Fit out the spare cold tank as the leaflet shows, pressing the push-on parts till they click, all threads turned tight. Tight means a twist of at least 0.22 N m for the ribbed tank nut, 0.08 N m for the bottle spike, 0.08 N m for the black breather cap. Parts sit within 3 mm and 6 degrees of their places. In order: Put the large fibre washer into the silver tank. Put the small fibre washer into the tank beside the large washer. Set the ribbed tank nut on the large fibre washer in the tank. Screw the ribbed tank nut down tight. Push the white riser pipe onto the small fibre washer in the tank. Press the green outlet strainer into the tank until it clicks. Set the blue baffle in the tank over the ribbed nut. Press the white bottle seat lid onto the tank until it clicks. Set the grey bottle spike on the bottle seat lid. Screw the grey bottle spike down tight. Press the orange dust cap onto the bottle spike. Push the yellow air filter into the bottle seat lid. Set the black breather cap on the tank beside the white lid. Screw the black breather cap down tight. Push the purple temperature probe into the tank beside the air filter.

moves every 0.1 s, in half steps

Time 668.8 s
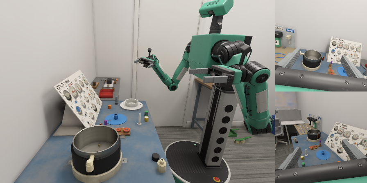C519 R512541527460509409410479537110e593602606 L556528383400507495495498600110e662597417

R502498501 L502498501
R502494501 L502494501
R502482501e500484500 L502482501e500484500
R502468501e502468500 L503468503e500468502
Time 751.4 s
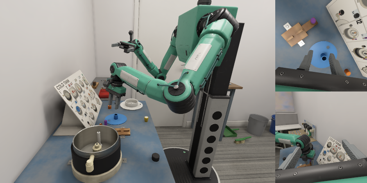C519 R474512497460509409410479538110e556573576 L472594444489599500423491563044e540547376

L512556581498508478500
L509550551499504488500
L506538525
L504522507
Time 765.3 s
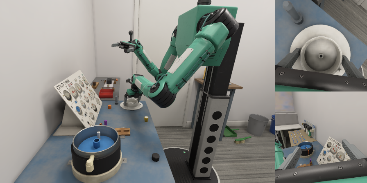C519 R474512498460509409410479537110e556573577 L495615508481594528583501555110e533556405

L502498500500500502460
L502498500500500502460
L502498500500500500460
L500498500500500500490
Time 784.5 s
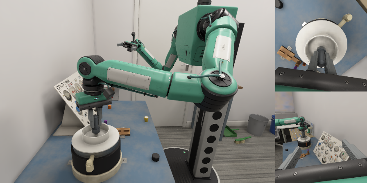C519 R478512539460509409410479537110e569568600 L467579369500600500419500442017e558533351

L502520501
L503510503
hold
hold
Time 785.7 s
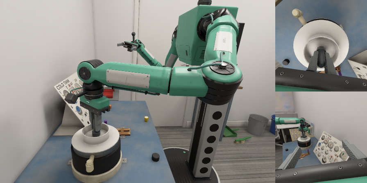C519 R478512539460509409410478537110e569568600 L467582369500600500427500569017e557525347

L500500502500612502500
L499500502500612502500
L499500502501612504500
L499500502501614504500
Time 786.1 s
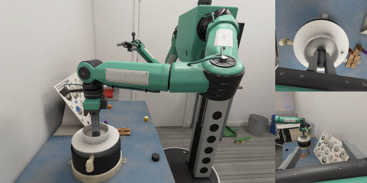C519 R478512539460509409410478537110e569568600 L467582369500600500502500600017e556521345

L499500502500614502500
L499500502500612502500
L499500502501612504500
L499500502500612502500
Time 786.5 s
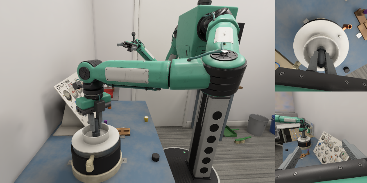C519 R478512539460509409410478537110e569568600 L467582368500600499576500565017e556518344

L499500502500612502500
L499500504500612502500
L499498504500612502500
L499498504502612501500
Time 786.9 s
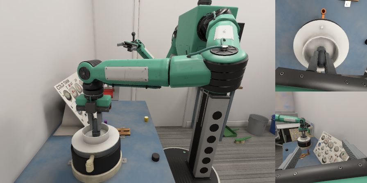C519 R478512539460509409410478537110e569568600 L467582368500600499599500487017e555516343

L499498504500614502500
L499498504500614502500
L499498504500612502500
L499498504500604502500
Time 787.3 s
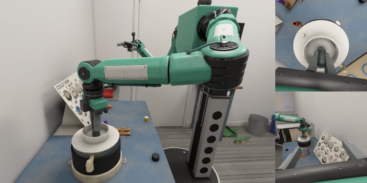C519 R478512539460509409410478537110e569568600 L467582368500600499557500418017e555513342

L499498504500566502500
L499498504500524502500
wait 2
L502498501500500500500
hold
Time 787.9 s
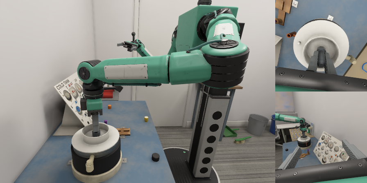C519 R478512539460509409410478537110e569568600 L467582369500600499531499405017e555513342

hold
hold
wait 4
L502498501500500500510
L500496502
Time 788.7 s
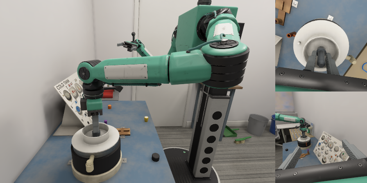C519 R478512539460509409410478537110e569568600 L467582369500600499531499405027e555513342

hold
L500496502500502502500
L500498502500490502500
L502498501502448500500
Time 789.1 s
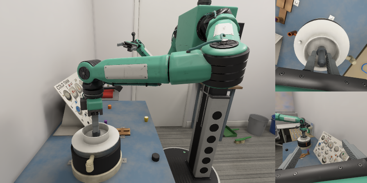C519 R478512539460509409410478537110e569568600 L467582369499600500533500406027e555513342

L502498501502410500500
L502498501500392500500
L502498501500390500500
L502498501500390500500
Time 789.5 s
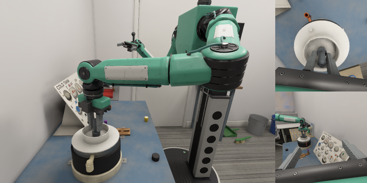C519 R478512539460509409410478537110e569568600 L467582369499600500593501463027e555514342

L502498501500388500500
L502498501500388500500
L500498502502390500500
L502498501502390500500
